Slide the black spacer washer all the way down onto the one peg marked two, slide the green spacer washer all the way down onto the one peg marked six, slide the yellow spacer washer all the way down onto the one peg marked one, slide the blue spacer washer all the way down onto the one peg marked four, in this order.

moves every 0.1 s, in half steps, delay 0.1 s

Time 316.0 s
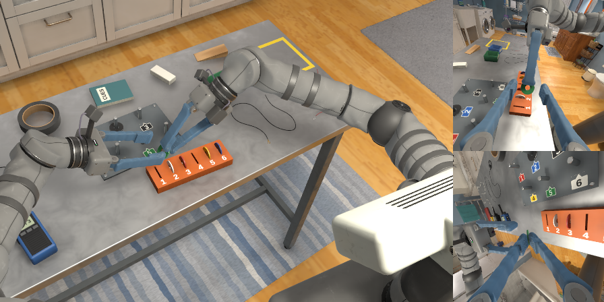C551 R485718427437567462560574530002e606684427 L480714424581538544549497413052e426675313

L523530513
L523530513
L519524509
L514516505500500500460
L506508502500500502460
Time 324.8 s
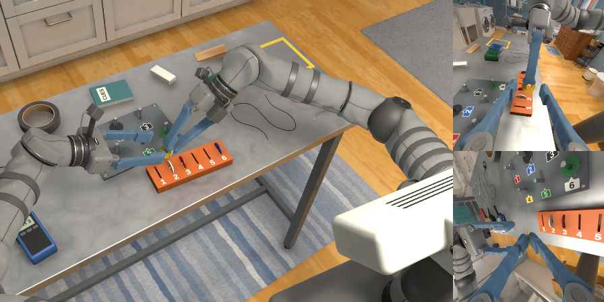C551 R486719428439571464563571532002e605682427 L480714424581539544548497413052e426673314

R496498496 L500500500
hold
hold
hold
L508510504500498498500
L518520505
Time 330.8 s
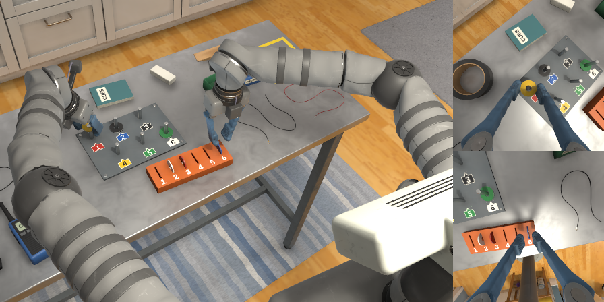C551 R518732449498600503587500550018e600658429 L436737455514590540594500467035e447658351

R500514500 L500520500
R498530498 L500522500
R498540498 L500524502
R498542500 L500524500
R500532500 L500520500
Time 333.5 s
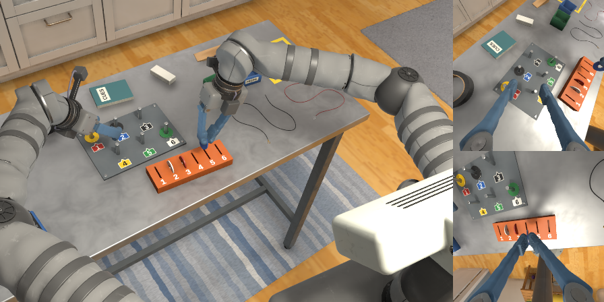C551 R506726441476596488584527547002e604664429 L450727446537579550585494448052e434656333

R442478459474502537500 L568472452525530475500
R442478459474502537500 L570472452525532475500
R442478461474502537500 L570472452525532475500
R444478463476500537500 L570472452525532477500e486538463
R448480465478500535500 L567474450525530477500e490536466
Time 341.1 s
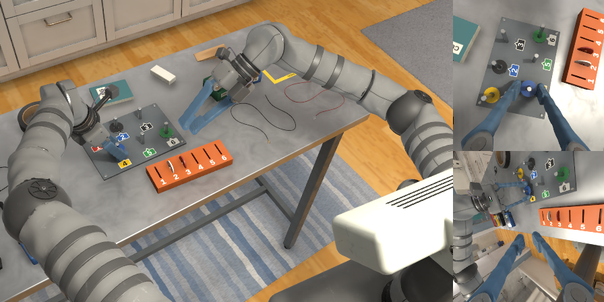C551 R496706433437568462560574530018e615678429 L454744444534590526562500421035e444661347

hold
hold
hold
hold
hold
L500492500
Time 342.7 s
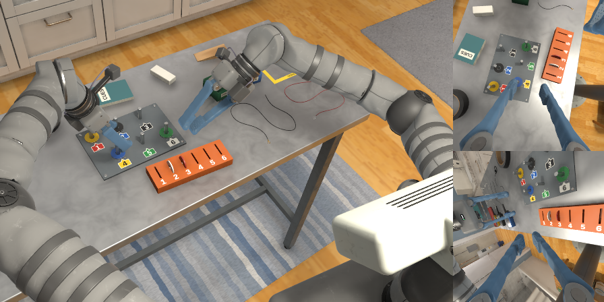C551 R496706433437567462560574530018e615678429 L458719434533590527562501422052e437644335

L503488490
hold
hold
hold
hold
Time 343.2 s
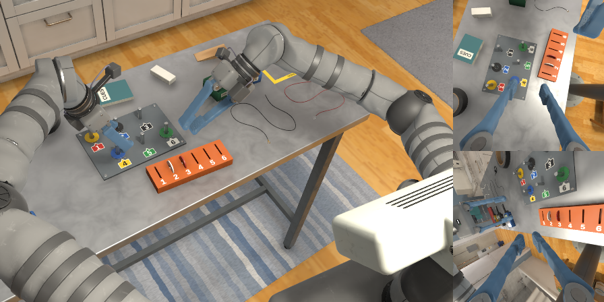C551 R496706433437568462560574530018e615678429 L459717432533590526562500421052e436642333

hold
hold
hold
hold
hold
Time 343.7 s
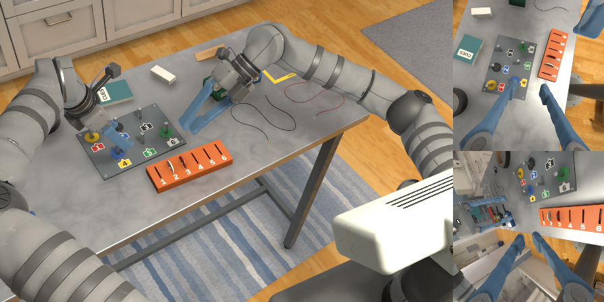C551 R496706433437568462560574530018e615678429 L459717432534590526562500421052e436642333

done
